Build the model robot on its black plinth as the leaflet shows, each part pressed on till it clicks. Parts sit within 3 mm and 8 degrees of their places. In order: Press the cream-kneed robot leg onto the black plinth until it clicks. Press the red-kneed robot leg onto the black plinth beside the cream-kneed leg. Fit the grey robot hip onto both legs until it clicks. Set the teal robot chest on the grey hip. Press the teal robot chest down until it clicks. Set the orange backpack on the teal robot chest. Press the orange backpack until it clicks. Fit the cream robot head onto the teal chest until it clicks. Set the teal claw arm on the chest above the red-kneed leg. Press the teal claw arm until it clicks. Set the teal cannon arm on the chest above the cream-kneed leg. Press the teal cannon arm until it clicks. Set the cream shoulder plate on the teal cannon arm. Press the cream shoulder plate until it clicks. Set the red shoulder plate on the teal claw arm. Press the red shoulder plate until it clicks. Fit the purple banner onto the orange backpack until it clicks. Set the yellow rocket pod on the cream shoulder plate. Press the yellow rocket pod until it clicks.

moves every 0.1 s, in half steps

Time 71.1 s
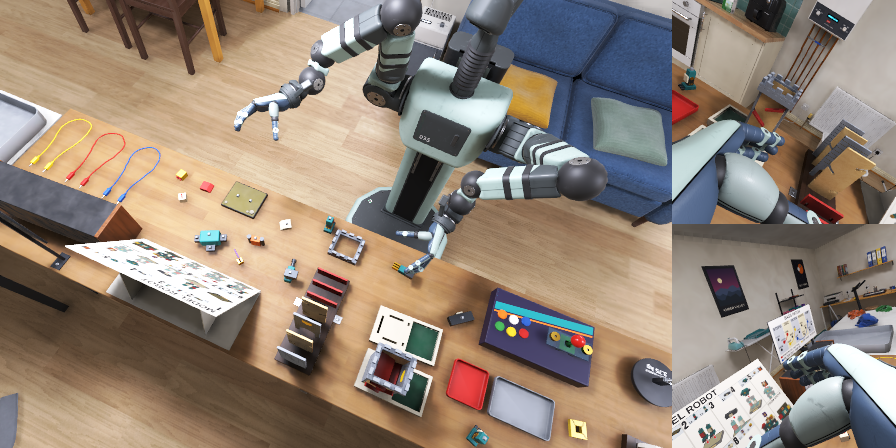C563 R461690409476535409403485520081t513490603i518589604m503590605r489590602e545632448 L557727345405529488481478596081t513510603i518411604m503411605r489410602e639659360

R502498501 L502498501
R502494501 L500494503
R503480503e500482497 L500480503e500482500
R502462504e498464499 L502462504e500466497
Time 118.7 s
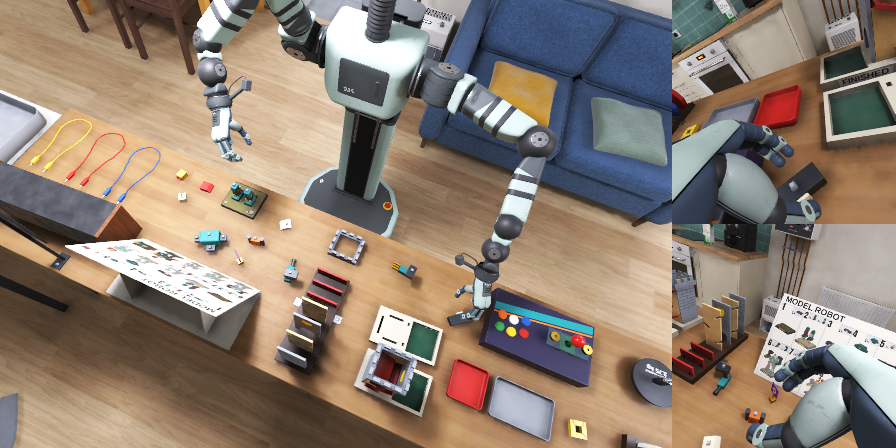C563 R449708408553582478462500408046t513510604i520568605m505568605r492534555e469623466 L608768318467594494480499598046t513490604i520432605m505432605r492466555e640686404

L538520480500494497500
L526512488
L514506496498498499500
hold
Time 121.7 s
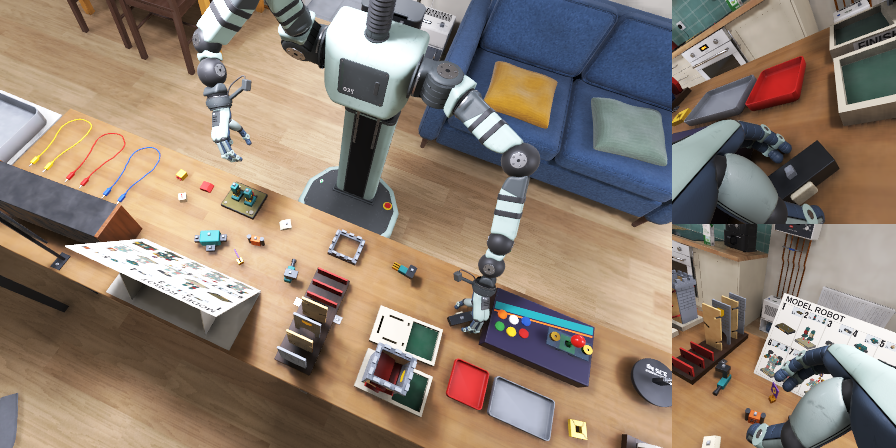C563 R449708408553582478462500408046t513510604i520568605m505568605r492534555e469623466 L612784314469595493477500597056t513495604i520426605m505426605r492466555e631693396

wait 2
Lt500495500i500505500m500504500
Lt500493500i500506500m500505500
Li500506500
Lt500495500i500505500m500505500
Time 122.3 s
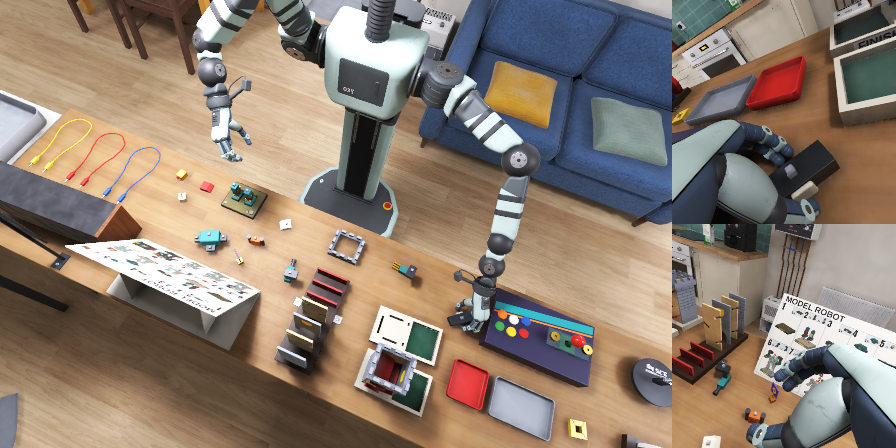C563 R449708408553582478462500408046t513510604i520568605m505568605r492534555e469623466 L612784314469595493477500597045t513489604i520432605m505431605r492466555e631693396

Lt500496500i500505500m500505500
Lt500496500i500505500
Lt500496500i500505500m500504500
Lt500496500i500504500m500504500
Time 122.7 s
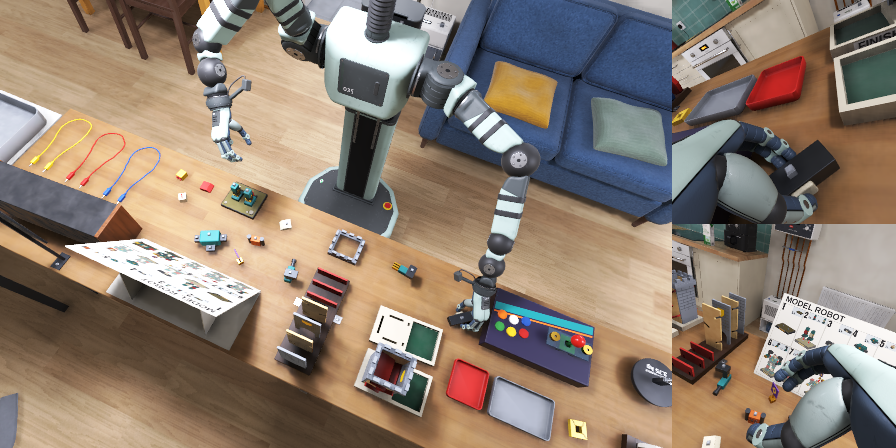C563 R449708408553582478462500408046t513510604i520568605m505568605r492534555e469623466 L612784314469595493477500597034t513484604i520438605m505436605r492466555e631693396

Li500504500m500504500
Lt500496500i500504500m500504500
Lt500501500i500499500m500504500
Lm500504500
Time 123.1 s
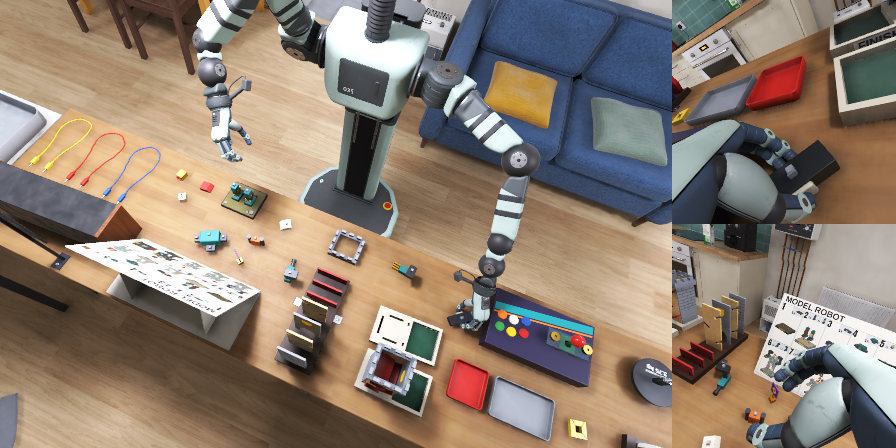C563 R449708408553582478462500408046t513510604i520568605m505568605r492534555e469623466 L612784314469595493477500597032t513484605i520440605m505440605r492466555e631693396

Lt500491498i499504499m500502499
Lt501479495i499510498m500506498r500500498
Lt502472492i498513497m500510496
Lt502475492r500500498
